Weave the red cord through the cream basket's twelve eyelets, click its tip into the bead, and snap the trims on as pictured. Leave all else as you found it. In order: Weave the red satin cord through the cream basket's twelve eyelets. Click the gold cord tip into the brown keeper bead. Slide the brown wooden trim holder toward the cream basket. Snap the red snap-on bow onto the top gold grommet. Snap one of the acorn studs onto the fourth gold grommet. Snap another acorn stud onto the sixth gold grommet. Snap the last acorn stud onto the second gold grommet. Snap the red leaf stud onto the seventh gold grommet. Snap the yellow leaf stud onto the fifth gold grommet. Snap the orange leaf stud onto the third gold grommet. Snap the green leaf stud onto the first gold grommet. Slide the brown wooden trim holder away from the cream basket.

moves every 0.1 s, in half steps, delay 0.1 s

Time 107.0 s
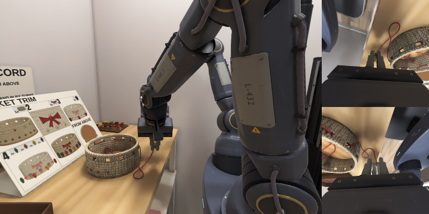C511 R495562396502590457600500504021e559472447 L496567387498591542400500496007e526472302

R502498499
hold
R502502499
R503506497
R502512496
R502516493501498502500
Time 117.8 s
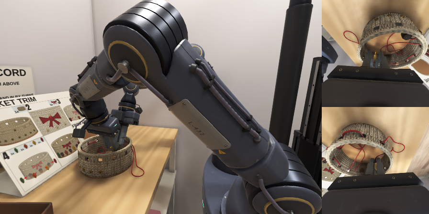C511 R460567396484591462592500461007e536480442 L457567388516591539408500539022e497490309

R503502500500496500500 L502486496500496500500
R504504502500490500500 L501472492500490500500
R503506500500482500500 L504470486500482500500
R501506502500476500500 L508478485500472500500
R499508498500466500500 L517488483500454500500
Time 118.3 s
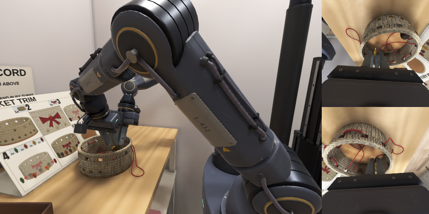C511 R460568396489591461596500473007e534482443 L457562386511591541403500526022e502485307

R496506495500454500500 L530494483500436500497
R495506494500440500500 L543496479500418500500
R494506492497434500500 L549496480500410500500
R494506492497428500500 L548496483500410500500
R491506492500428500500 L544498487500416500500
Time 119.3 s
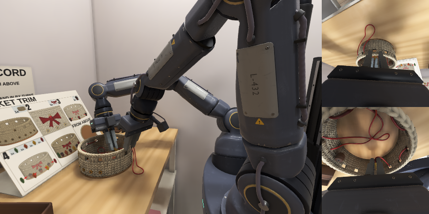C511 R455572393534591474562500579007e508506435 L474565380465590525443500418019e531468311

R496502495500466500500 L510540505499478498500
R499500498501480502500 L507526502500486500500
L504510499
R502498499
hold
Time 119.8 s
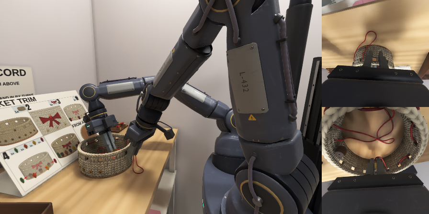C511 R454572392537591480547500588007e506509431 L475571381463591520453500412019e530468317

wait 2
R507498496 L501500502
R513498494 L498500501
R519498492 L495500504
R522498489499502498500 L494502505
R525498487 L494502505
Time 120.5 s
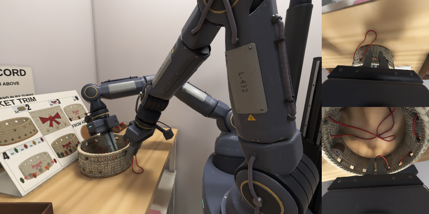C511 R458572390537591480548500588007e507506432 L474571381463591520453500412019e529469318

R527498485 L493502504
R527498485 L493502504
R528498487e514478498 L493502504500502500500
R522500489e512482498 L495502504
R515498493e506492500 L498500501500500500481
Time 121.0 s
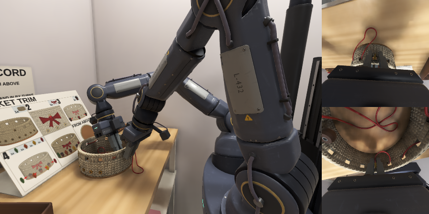C511 R464572387537590480548500588007e511501433 L472572382463591520452500412019e527469320

R507500496
hold
hold
hold
hold
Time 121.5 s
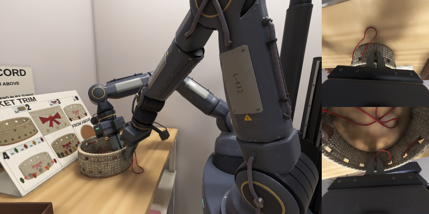C511 R465572386538590480548500588007e511501433 L472572383463591520452500412007e527469320

R503498500501500502510
hold
hold
hold
R500496500 L503500500
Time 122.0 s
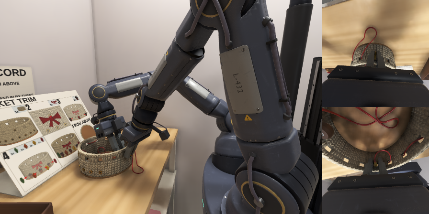C511 R465572386537591480548500588017e511501433 L472572383463591520452500412007e527469320

R496478501 L512500495
R493460504 L523500491
R490450506 L531498484
R489452509498502501515 L536500480
R499470517502512506500 L529500481500502500500
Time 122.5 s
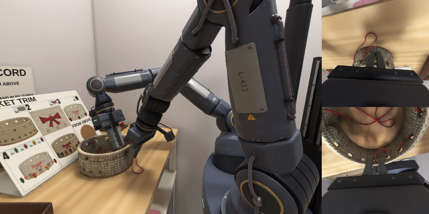C511 R462563388537591480549500587017e512499432 L477572380463591520452500412007e531468317

R509488526509528514500 L518498485500506500500
R521496537518546521500 L510496487500514500500
R526496546525560526500 L505496488500524500500
R529496546530568527500 L504496489500530500500
R527498545532566523500 L502496490500532500500
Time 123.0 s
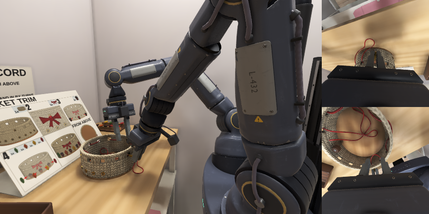C511 R467561398511598486581499558032e529483438 L480572376467591526439500421007e532468310

R523498533527554516500 L504496492501528502500
R517498523519538510500 L503496495501520502500
R508498512511520504500 L500498497500510500500
R504498505
L503498500
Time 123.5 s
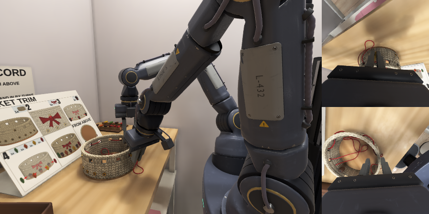C511 R470561403500600500595500531032e537477436 L480572375471591531427500432007e531469306

hold
R504498499
R512500495
R519500489
R522500486
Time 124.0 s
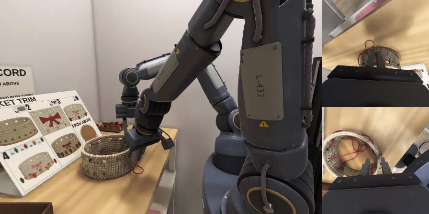C511 R472561402500600500595500531032e538477436 L480571375471591531427500431007e531469306

R519504489
R513516494
R506526498
R503528500
R503524500500500500468
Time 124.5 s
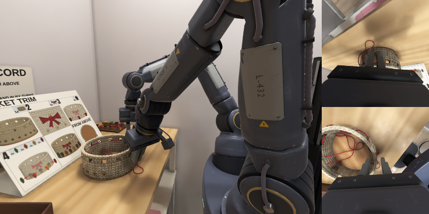C511 R475566401500600500595500531032e538477436 L480571375471591531427500431007e531469306

R503514500
hold
hold
R502498499
hold
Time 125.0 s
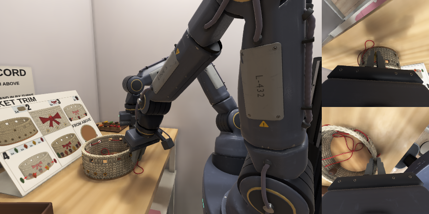C511 R475568401500600500595500531010e537477435 L480571375471591531427500431007e531469306

L503498497
L511494485495504497500
L520490468489510493500
L528480440482518491500
L530468415474526491500
L514456402467528499500
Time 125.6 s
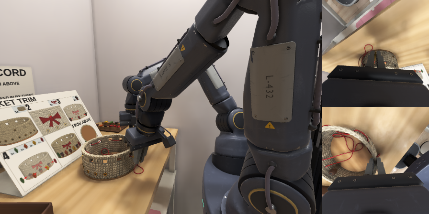C511 R475568401500600500595500531010e537477435 L484568366478594524421497439007e538469298

L490450398465528508500
L474442401466528516500
L468434404469526519500
L469424408471522519500
L473418415474520519500
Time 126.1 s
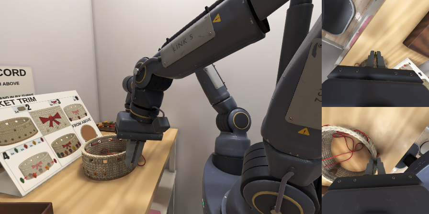C511 R475568401500600500595500531010e537477435 L480553340471596503410474465007e554470289

L477412420474518519500
L484410425477516519500
L491414437480512517500
L499424449485510513500
L502444465489508509500
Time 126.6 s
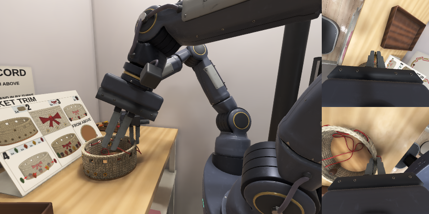C511 R475568400500600500595500531010e537477435 L475531321456589490412455485007e567473283

L503464479494504508500
L502484490
L503494497498500501500
hold
L501498502
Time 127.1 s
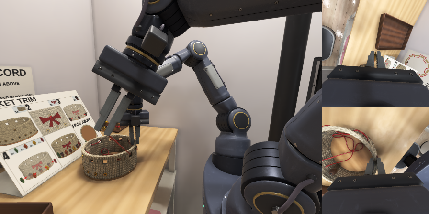C511 R475568400500600500595500531010e537477435 L476525316452587487413451490007e570474282

hold
R501498502 L501500502
R499498508500492500500 L503508510497494500500
R497498515500482500500 L507518523495486497500
R495498525500470500500 L508538543497480490500
R492498531500458500500 L510558555500478487500
